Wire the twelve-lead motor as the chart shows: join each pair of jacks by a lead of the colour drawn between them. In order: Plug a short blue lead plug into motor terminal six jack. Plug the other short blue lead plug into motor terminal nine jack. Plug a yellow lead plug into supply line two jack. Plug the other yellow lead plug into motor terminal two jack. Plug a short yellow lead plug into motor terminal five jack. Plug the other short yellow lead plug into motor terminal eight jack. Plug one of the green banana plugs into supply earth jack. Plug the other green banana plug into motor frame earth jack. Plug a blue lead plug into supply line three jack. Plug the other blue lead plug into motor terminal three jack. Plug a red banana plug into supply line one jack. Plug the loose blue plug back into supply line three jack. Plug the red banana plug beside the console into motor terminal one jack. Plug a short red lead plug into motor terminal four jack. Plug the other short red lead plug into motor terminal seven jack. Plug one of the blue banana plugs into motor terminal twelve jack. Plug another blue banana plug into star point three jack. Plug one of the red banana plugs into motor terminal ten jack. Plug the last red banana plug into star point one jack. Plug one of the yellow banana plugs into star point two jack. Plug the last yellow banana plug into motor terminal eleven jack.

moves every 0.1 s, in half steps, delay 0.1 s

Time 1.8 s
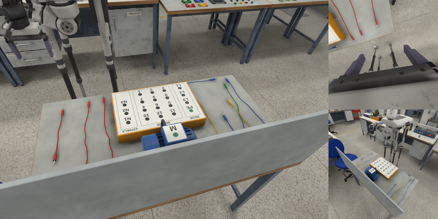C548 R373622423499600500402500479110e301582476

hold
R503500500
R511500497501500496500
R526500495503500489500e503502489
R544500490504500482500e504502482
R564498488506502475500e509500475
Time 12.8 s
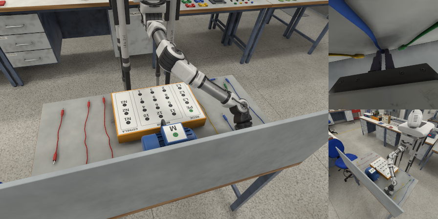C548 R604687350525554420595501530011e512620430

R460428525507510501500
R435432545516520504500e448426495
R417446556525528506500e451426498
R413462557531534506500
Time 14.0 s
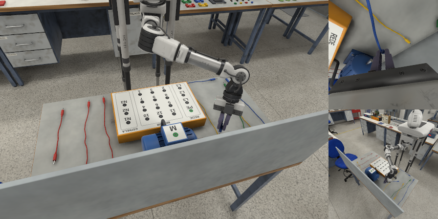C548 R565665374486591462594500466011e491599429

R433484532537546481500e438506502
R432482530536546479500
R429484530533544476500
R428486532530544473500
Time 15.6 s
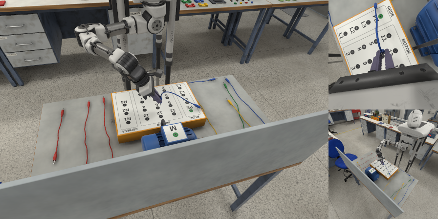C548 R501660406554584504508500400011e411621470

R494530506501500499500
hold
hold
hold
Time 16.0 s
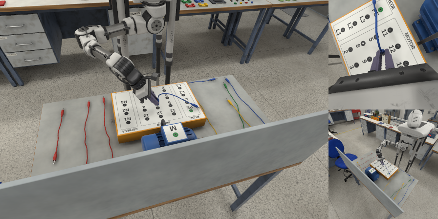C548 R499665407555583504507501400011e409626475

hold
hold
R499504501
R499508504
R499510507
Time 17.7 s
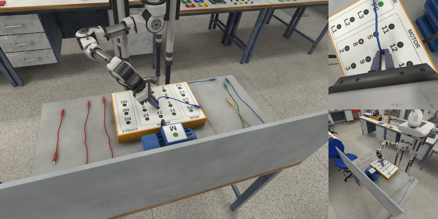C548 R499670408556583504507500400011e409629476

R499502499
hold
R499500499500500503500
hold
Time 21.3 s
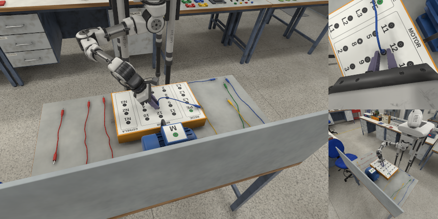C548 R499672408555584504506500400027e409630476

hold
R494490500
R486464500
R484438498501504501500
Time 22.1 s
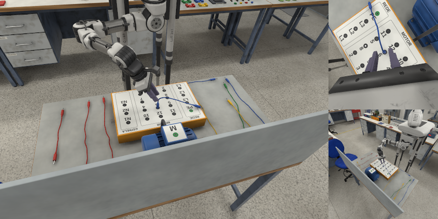C548 R500657408549587496491500400030e408619476

R541488502507556518500
R538492502510558518500
R535492502511558517500
R533498502513558518500
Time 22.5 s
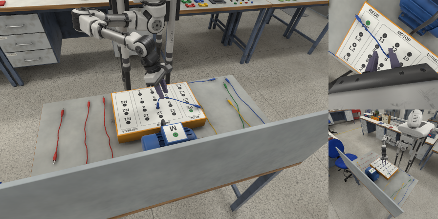C548 R507654408533593483454501411030e412602471

R531500503514558517500
R530500502517558514500e554462447
R527500502518558513500e553482445
R527500502520558511500e550506442
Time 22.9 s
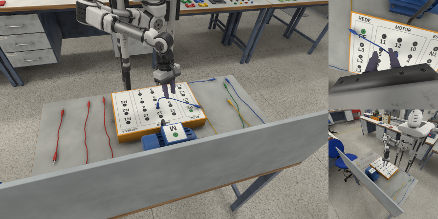C548 R513654409515597483423501437030e423590462

R527502502521558510500e551508447
R527500502521558507500
R527500502521556507500
R527500502521556504500
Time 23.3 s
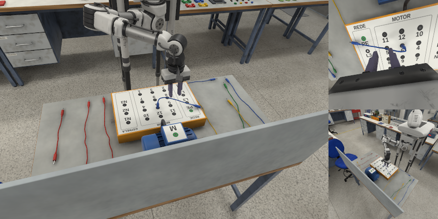C548 R519654409503600493404501472030e433590452

R527502502523558503500
R525500500523558500500e533496479
R525500500523556497500e526498483
R525500500523556495500e518502487
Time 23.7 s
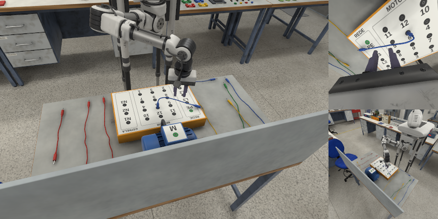C548 R524654409501600507401500512030e441589446

R527502502521558493500
R527502502520558492500
R527500502520556489500
R528500500518556487500e490512501
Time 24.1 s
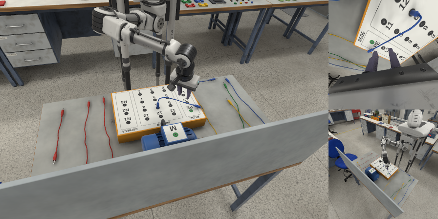C548 R529654410511598519413500550030e444590444

R528502500517558486500e486508506
R530504502516558485500e483506508
R530504502514556483500
R533506502513556482500
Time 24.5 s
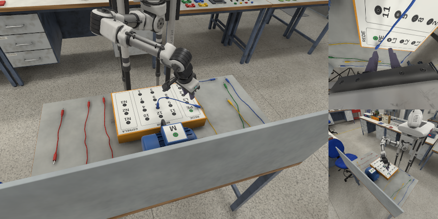C548 R535655410529593522440500580030e441592444

R535508502510558479500
R538512502507558479500
R540518500506556480500e480494517
R538528502504548482500e491490511
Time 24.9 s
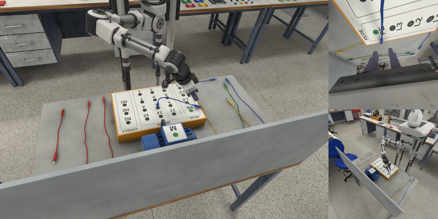C548 R543657410548587512475500597030e436594447

R525538500503532489500
R514536500501516493500
R506520500
hold
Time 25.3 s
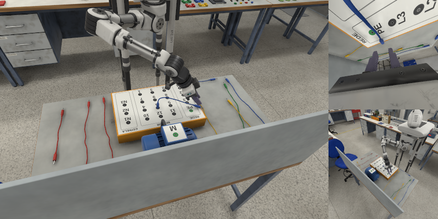C548 R547664411556583503495499600030e435593448

hold
R500500500
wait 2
R500512500499498504494
R501526501499498507500
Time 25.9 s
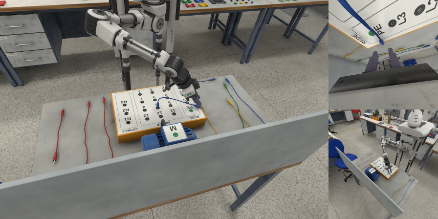C548 R547664411556583503495500600030e435594448

R501534501500496508500
R500532500499498507500
R500528500499498504500
R500522500
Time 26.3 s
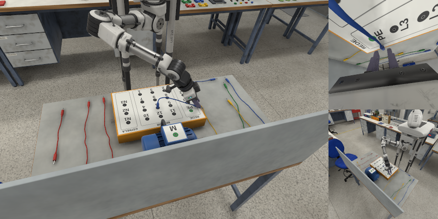C548 R548669411552585504493500600024e438594446

R500512500
R500504500
hold
R500500500500500500476
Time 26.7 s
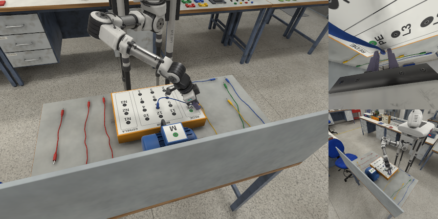C548 R547672411552586503493501600024e438595446

hold
hold
hold
hold
hold
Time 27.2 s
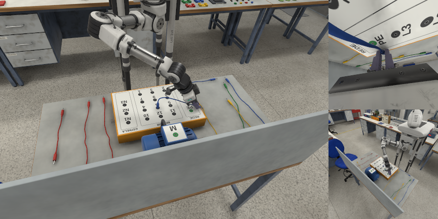C548 R547672411552586503493501600011e438595446

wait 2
R496476501
R487452501500498503500e490474515
R470440501499482507500e490476515
R453450501497462514500
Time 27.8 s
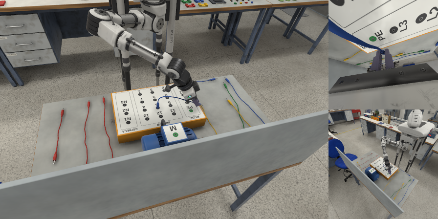C548 R546666411551586504491501600011e437593447

R452466500496448518500
R458478500494444520500
R466486500493444521500
R469490500490444521500e528486486
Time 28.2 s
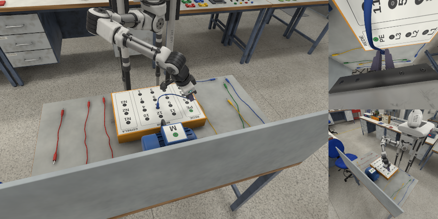C548 R537660411536592516458501591011e437592447

R472494500486444520500e528480489
R475494500486444517500e523482492
R477494503484444515500e517492492
R477496503483444514500e507514490
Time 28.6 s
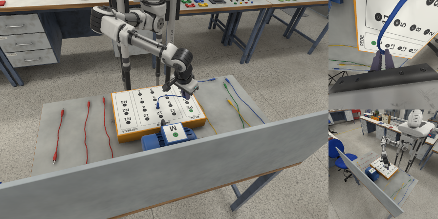C548 R531658411517597518426500568011e442590445

R479498504482444513500e500516494
R479496504480444511500
R480496505477444508500
R480496508479444507500
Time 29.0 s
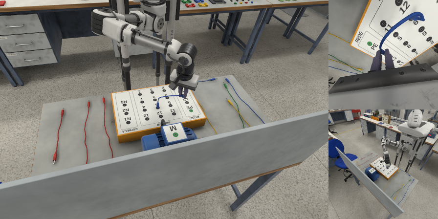C548 R527657411503599510406500534011e443591444

R479498510479444504500
R479496510479444501500e470492524
R476496510477444500500
R476496513479444498500
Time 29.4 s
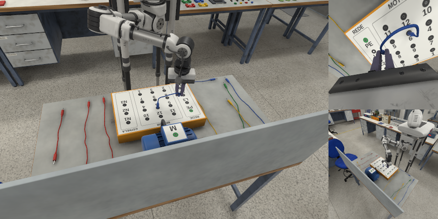C548 R523656413501600496400500495011e438590447

R476498513479444496500
R473498512479446493500e442518546
R470496512480446491500e434526553
R467498512480444491500e432536559
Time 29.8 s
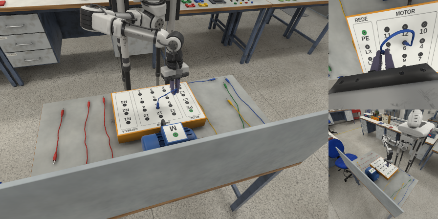C548 R518656416508598483409500458011e428592455

R466500511480444489500e432548564
R465500512482444487500e433554572
R462500512485444484500e436566577
R459502512486444483500e441580580
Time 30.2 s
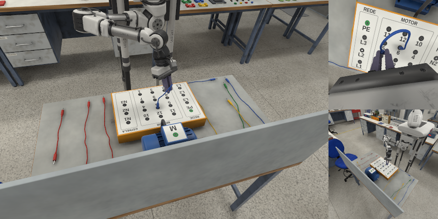C548 R511656418525594477433500426011e415601467

R456506510487444482500e451582579
R452510511489444483500
R448520509492446483500
R449530508493450482500
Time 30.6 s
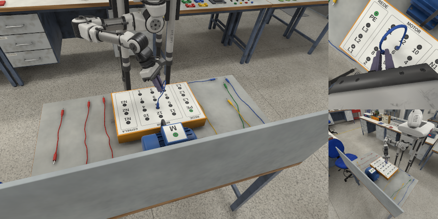C548 R502657421544588484466500406011e405617483

R463538505496466487500
R480540503497482494500
R494528503
R499512501500498500500e499500504
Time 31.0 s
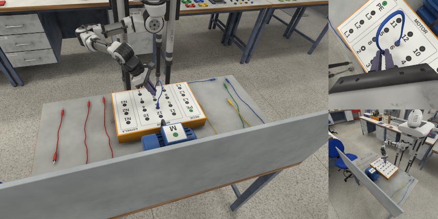C548 R496664422554584492486500401011e403632492

hold
hold
hold
R501502499
R501506499
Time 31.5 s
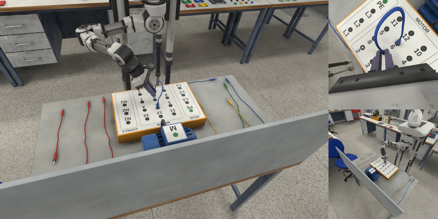C548 R496665422554584493486500401011e403632492

R501510499
R501512499
R500512500
R500512500
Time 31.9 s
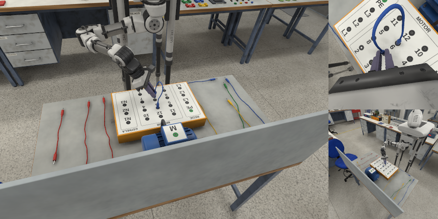C548 R496667422554584493486500401011e403633492

R500512500
R499516501
R499516501
R499516501
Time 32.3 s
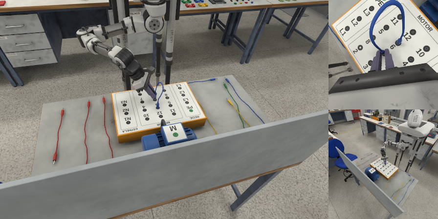C548 R496669422555583492486500401011e403634492

R497518500
R497518500
R497520500
R499522501
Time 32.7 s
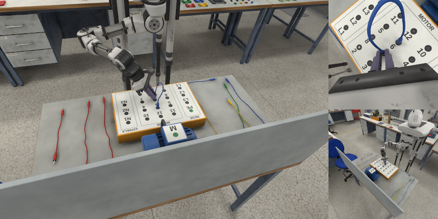C548 R496671422555583492486500401011e403636493

R499526501
R497526500
R497528500
R500502500500500503500
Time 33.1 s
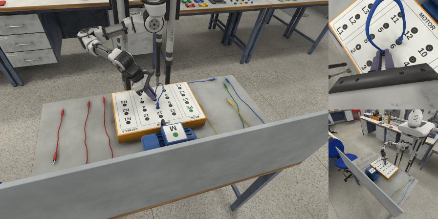C548 R496672422556582492486500401011e403637494

R500502500501500504500
hold
hold
hold
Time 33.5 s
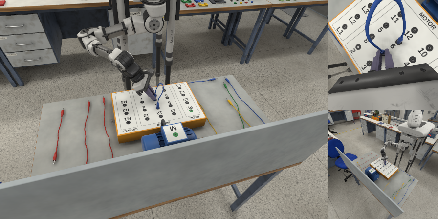C548 R496672422555583492486500401011e403637493

hold
R497502500501498504500
hold
hold
hold
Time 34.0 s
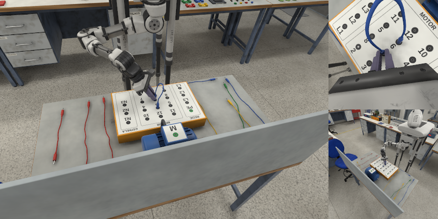C548 R496672422555584493487500401011e403637493

R499500501
R500498500500500503519
hold
hold
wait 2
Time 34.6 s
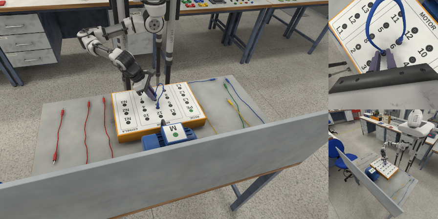C548 R496672422554584493487500401024e403636492

R500500500500500500500
R499496501
R491476503
R487454507e493472507
R503436520501504507500
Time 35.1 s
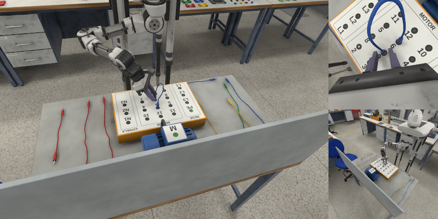C548 R496670422554584493487500401030e403635493

R528436534503510517500
R556458543507516530500
R572488544511522540500e535380404
R576508543515524544500
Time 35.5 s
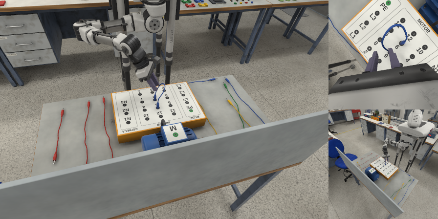C548 R499658427544590491480500402030e403622488

R569516539517526545500
R562516535518526547500
R558516530521528547500
R555516530522528545500
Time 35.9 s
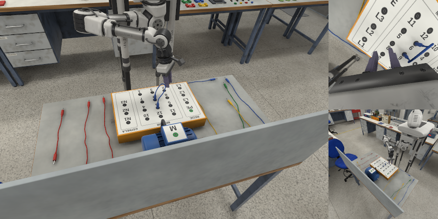C548 R513661435512599495463500407030e419599463

R553516529524528544535
R553514529526526544500
R553514529529526541500e636490428
R553516529531526540500
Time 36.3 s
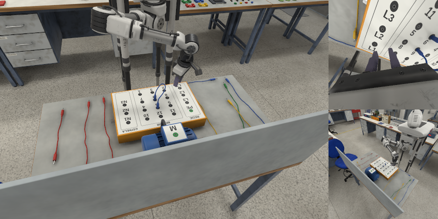C548 R524663441481597512446499416030e446589443

R555516530532528538500
R558520530534526537500
R559520532535526536500
R561526533538526533500
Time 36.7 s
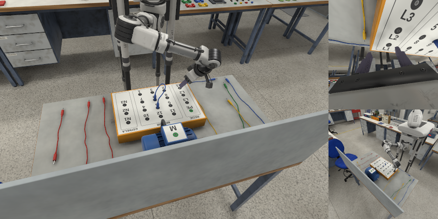C548 R535666447460584537431499427065e471593432

R563530536536526531500e592566480
R559540537532522524500e579568487
R551548534527518519500e564564494
R531550526517512511500e538558496
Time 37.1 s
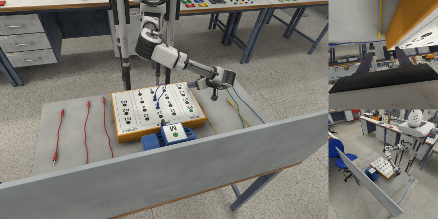C548 R547672454452562562420499440065e490606427

R525564526e517552497
R504504499500500500500e497500500 B500500500
B500500500
R504500499502502484500 B500500500
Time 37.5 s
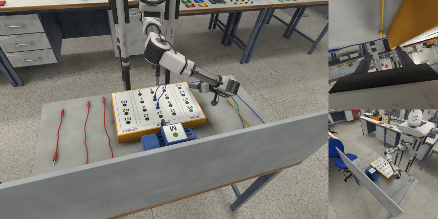C548 R548673454445550567419488442072e498610427

hold
R503500500503500486506
R499500501503502489500
R501500501
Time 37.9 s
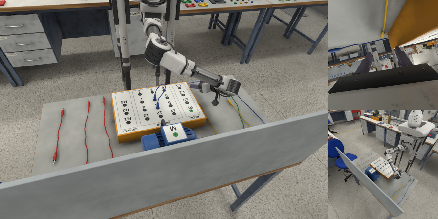C548 R549673454446552566419490442065e497610427

R508500503503502489500
R514500506503502486494
R514502509
R511510511501502493500
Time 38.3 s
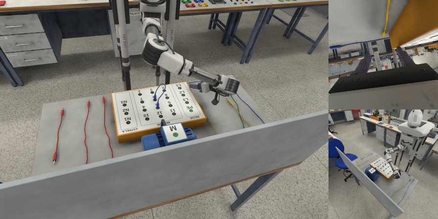C548 R550673454450554568418496443072e494611427

R508522514504502487500e493512499
R506530511504504484500e482518498
R503534509503502486500e487520498
R501534507
